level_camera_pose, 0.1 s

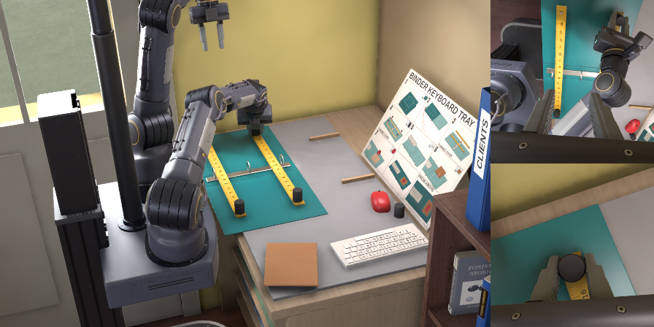R -27 1068 2024, 0 85 53, 100 -1 1, 28. L -139 740 1957, 6 97 -23, 96 0 27, 39. Base. Camera 1111, -3 51 86, 100 6 0
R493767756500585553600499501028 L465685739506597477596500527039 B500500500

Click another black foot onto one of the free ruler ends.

R493773755500586551600500500000 L465685740506597477596500527039
